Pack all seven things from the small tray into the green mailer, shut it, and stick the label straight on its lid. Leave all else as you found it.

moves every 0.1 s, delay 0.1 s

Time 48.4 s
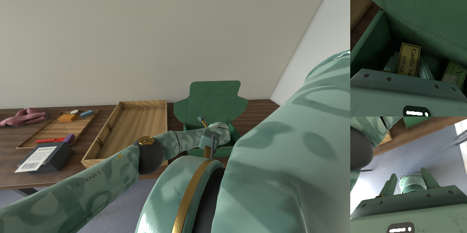C537 R510574274503593537600499494064e571511286 L534624366482574564596500527048e483567295 E508537

L500499499
hold
hold
hold
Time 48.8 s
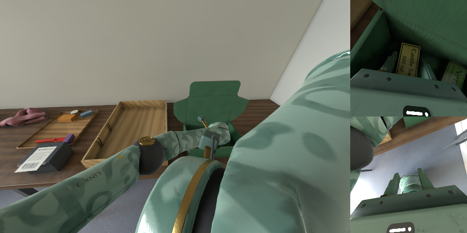C537 R510574274503593537600499494048e571511286 L535624366482574564596500527057e483567295 E508537

L500496499
L501481497
L502462493
R500499499 L503450488e487478514
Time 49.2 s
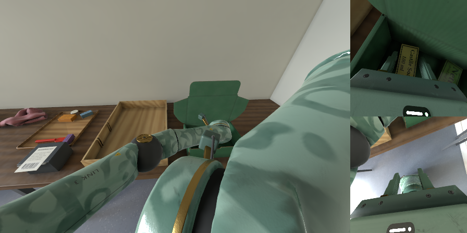C537 R510574274503593537600500494048e571511286 L535619365482574564596500527057e482566296 E508537

L501447484e486477514
L489452483500502500500e472482518
L473459484501505500500e456488522
L458468488501507501500
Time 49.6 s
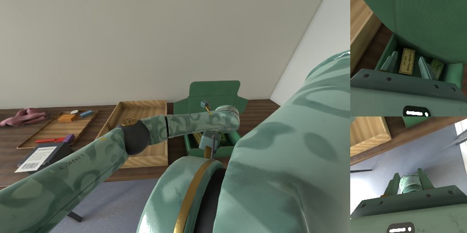C537 R510574274502593537600500494048e571511286 L532598359484574565597499525057e474558303 E508537

R498500503 L450477492501507501500
R491503519 L446484499501508501500
R484506537 L445488506501508500500
R480509546 L445493514501509500500
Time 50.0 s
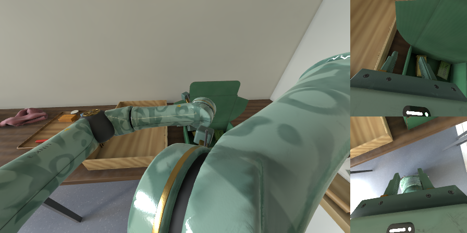C537 R508575280502593537600500494048e571513287 L512589357491572569599499513057e448555310 E508537

R479509547501500501500e495531511 L446497520501509501500
R479508547e492532510 L449500526502508501500
R480508548 L452503530502508500500
R480508548 L453504532502508500500
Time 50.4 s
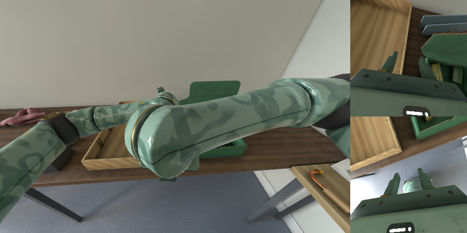C537 R499579299502593537600500494048e569525291 L491588366500570571600499501057e424556308 E508537

R479509548 L453505533502508500500
R479508548 L454505533502508500500
R480508545 L457504530502508500500
R487505529 L472502519
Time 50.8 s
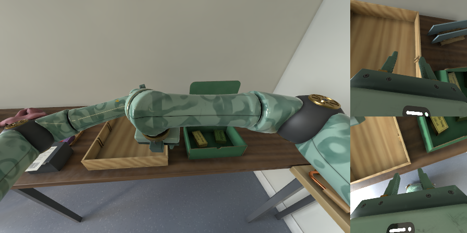C537 R491583319503593536600500494048e562536293 L471591380508569572599500489057e408558302 E508537

L490500507501502500500
hold
hold
L500499499
